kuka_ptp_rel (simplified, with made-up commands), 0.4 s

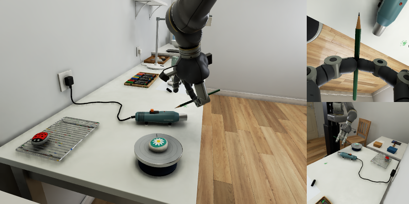R joints 58 38 39 125 126 -58 -74, 406 -272 144, -16 -35 -92, 56 -80 21, 0, tips 0 -14 158, 30 95 176, 0 8 160, -30 94 176. Torso joints 799. Camera 395 320 388, 23 -88 -41, -96 -27 3

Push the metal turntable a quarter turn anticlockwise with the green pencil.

PTP_REL {A1 -11.64, A2 0.99, A3 -0.18, A4 5.71, A5 -3.40, A6 -5.53, A7 10.71}
